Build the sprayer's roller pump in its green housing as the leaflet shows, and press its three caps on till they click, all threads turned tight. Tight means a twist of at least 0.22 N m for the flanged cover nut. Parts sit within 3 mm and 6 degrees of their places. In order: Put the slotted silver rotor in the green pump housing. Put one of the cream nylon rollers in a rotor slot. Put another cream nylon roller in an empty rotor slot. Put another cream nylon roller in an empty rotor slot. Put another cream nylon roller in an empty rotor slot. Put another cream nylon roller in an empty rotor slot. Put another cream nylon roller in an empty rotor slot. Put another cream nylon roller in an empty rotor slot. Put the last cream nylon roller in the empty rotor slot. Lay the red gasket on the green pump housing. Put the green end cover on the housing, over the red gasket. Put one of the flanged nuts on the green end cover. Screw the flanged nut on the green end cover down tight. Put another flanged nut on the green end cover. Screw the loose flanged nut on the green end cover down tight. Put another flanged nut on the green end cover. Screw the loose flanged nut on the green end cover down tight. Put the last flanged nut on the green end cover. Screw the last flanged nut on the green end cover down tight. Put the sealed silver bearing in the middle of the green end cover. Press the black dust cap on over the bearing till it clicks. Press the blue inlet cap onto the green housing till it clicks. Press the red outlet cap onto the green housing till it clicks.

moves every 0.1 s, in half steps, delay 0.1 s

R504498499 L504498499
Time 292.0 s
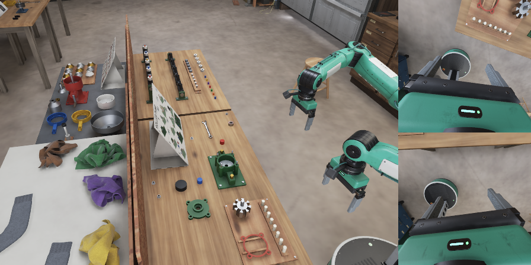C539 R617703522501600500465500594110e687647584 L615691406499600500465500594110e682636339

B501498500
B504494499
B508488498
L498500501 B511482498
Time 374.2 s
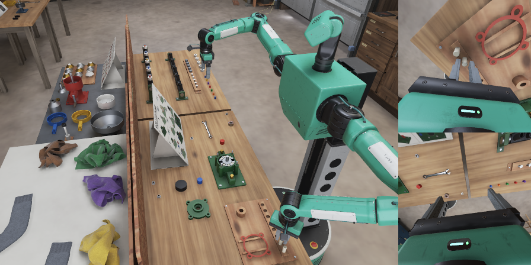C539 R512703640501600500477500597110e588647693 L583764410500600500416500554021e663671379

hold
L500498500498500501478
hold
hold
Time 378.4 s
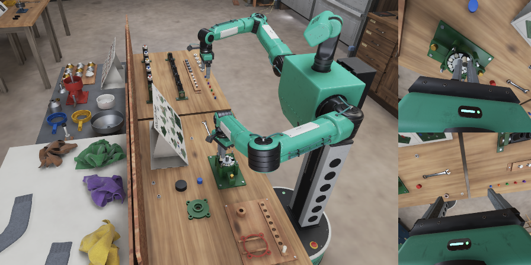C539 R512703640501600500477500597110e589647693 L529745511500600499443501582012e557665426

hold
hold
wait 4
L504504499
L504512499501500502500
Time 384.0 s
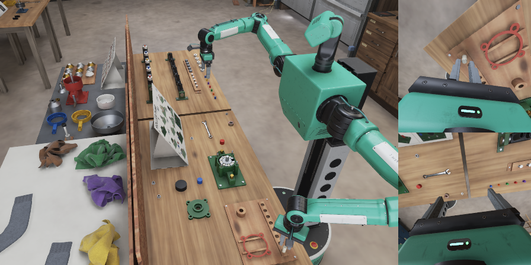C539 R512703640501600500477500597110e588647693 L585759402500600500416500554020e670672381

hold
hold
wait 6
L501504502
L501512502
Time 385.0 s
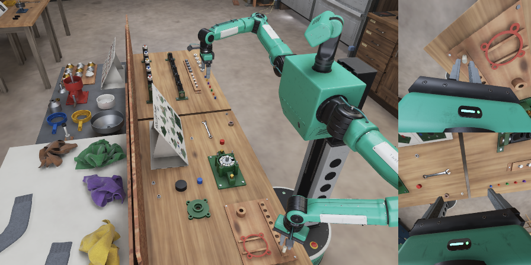C539 R512703640501600500477500597110e588647693 L585760402500600500416500554020e670672381

L503518500
L502518499
L502510499
hold
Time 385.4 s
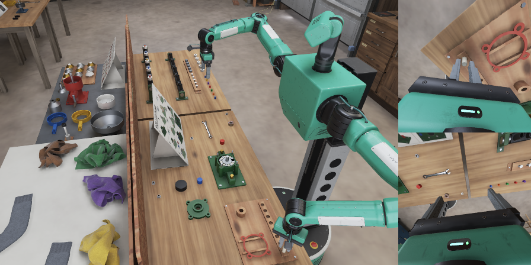C539 R512703640501600500477500597110e588647693 L585763402500600500416500554020e668672380

L501498502500500500500
L501498502
L501498502500500500479
hold
hold
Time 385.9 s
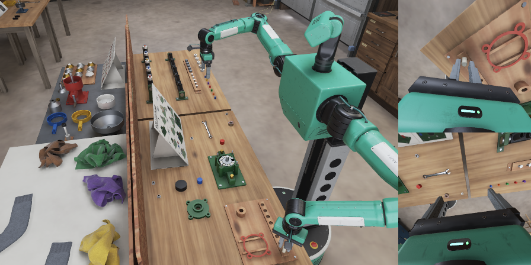C539 R512703640501600500477500597110e588647693 L585763402500600500416500554012e668672380

hold
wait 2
L502482499
L499464506
L490460535500504500500
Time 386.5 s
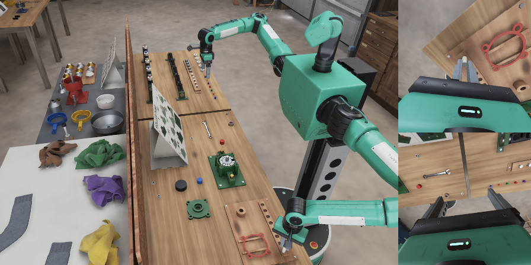C539 R512703640501600500477500597110e588647693 L584759402500600500416500554012e670672380

L479464566500508500500
L471472584500508500500
L467478592500508500500
L468478596500510500500e403486486
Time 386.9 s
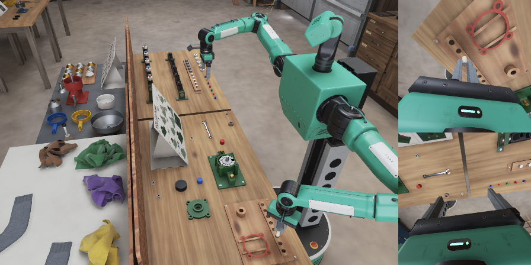C539 R512703640501600500477500597110e588647693 L578753420500600500419500559012e657670378

L468478596502510499500e399482490
Re499498498 L468478596503510500500e391480499
L468478596501510502500
L467476595500510500500
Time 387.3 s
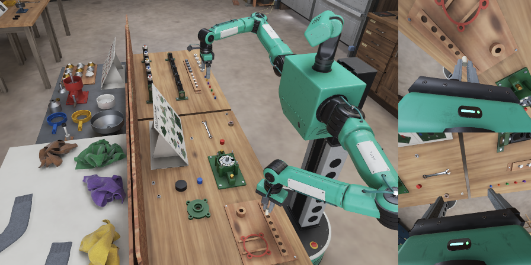C539 R512703640501600500477500597110e588647693 L571748441500600500424500565012e633666377

L467478595500510500500
L468480596501510502500e377484534
L470480595503508500500e383480540
L468476594503508500500
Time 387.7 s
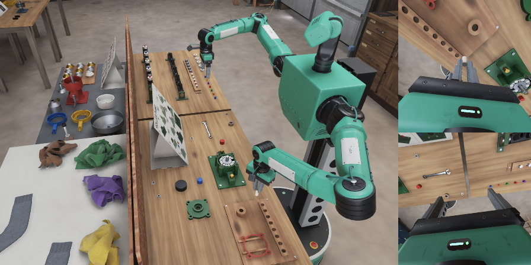C539 R512703640501600500477500597110e589647693 L563744463500600500429501570012e605662384

L467478595501510502500
L468480594501510502500
L468478594501510502500e401486572
L468480594500510500500e406484575
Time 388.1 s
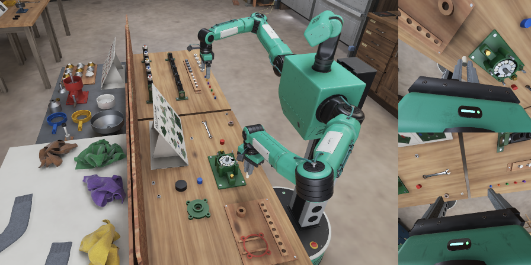C539 R512703640501600500477500597110e589646693 L555739484500600500434500575012e582660398

L467482595500510500500e413490580
L467486595503508500500e422496585
L469494591503508500500
L474514578501510502500
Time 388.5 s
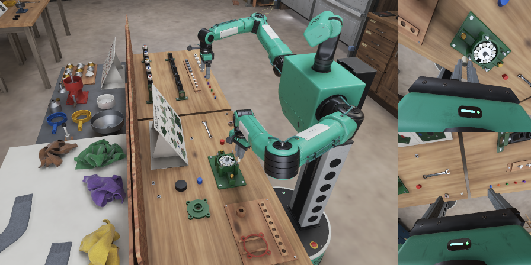C539 R512703640501600500477500597110e589647693 L547737506501600500440500580012e564658417

L480530563501508502500
L490538535501504502500
L499536508
L503520497
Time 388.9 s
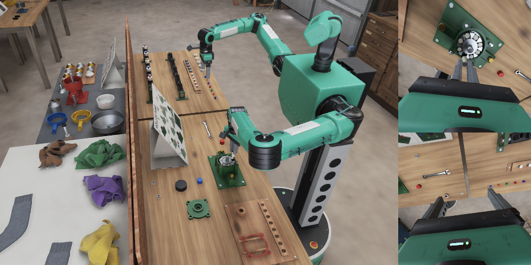C539 R512703640501600500477500597110e589647693 L544745515500600500443500582012e557664426

hold
L503500497
hold
hold
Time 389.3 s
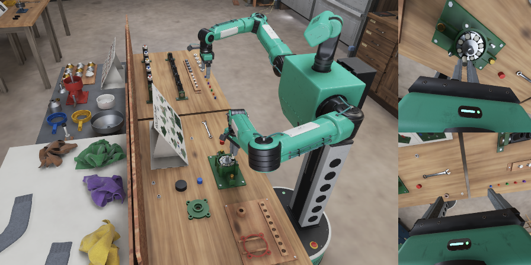C539 R512703640501600500477500597110e589647693 L544745515500600500443500582012e557664426

hold
hold
L505498496
hold
hold
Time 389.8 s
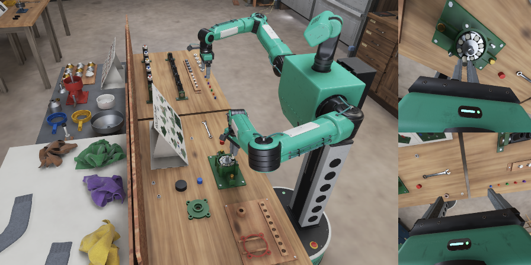C539 R512703640501600500477500597110e589647693 L544745514500600500443500582012e557664425

L502498499
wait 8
L503506497
L503514497
L502522499
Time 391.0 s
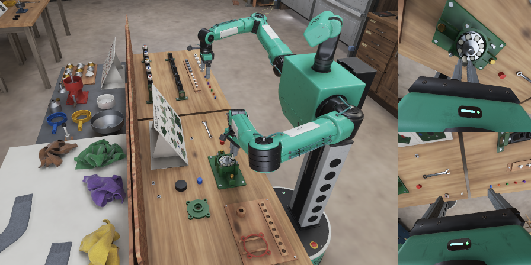C539 R512703640501600500477500597110e589647693 L544746514500600500443500582012e557665425

L502528499500500500500
L502532499
L502530499
L502516499
